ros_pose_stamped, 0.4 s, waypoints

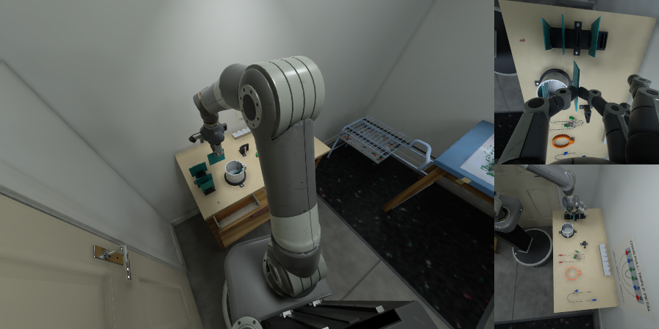R 599 146 195, 12 4 -99, 95 29 13, 0, tips 0 -9 175, 30 99 175, 0 10 177, -30 99 175. Camera 14 138 777, 62 -16 -77, -25 -97 0
pose: {position: {x: 0.5993, y: 0.1458, z: 0.1948}, orientation: {x: 0.592, y: 0.803, z: 0.051, w: 0.037}}
gripper: {position: 0.0000}
thumb: {thumb_x: 0.0000, thumb_y: -0.0094, thumb_z: 0.1749}
index: {index_x: 0.0303, index_y: 0.0987, index_z: 0.1750}
middle: {middle_x: 0.0000, middle_y: 0.0096, middle_z: 0.1773}
ring: {ring_x: -0.0303, ring_y: 0.0987, ring_z: 0.1750}

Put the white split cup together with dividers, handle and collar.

pose: {position: {x: 0.5528, y: 0.0674, z: 0.1917}, orientation: {x: 0.593, y: 0.803, z: 0.047, w: 0.034}}
thumb: {thumb_x: 0.0000, thumb_y: 0.0156, thumb_z: 0.1606}
index: {index_x: 0.0303, index_y: 0.0971, index_z: 0.1758}
middle: {middle_x: 0.0000, middle_y: -0.0313, middle_z: 0.1514}
ring: {ring_x: -0.0303, ring_y: 0.0971, ring_z: 0.1758}
